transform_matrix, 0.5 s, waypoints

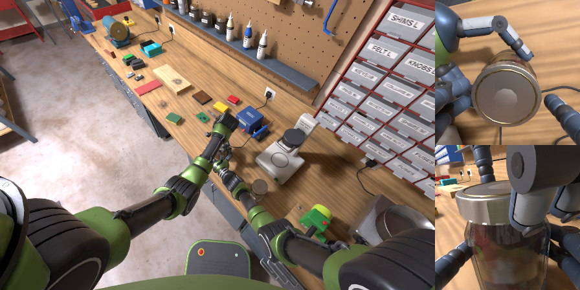R 636 31 66, 99 9 -14, 9 -100 0, 69, tips 0 -41 145, 12 44 146, -12 44 146. L 640 28 126, -5 -3 -100, 87 48 -5, 81, tips 0 50 145, 12 -49 146, -12 -49 147. Camera 105 5 919, 55 4 -84, 8 -100 0
right matrix: 0.136 0.089 0.987 0.636 0.010 -0.996 0.089 0.031 0.991 -0.003 -0.137 0.066; gripper: 0.069; thumb: 0.000 -0.041 0.145; index: 0.012 0.044 0.146; middle: -0.012 0.044 0.146
left matrix: -0.485 0.873 -0.046 0.640 0.874 0.485 -0.028 0.028 -0.002 -0.054 -0.999 0.126; gripper: 0.081; thumb: 0.000 0.050 0.145; index: 0.012 -0.049 0.146; middle: -0.012 -0.049 0.147

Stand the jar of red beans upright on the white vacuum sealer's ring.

right matrix: 0.138 0.086 0.987 0.635 0.009 -0.996 0.085 0.031 0.990 -0.003 -0.138 0.078; gripper: 0.054; thumb: 0.000 -0.007 0.135; index: 0.012 0.015 0.141; middle: -0.012 0.015 0.141
left matrix: -0.527 0.849 -0.027 0.643 0.849 0.524 -0.074 0.020 -0.049 -0.062 -0.997 0.185; gripper: 0.080; index: 0.012 -0.048 0.146; middle: -0.012 -0.048 0.147
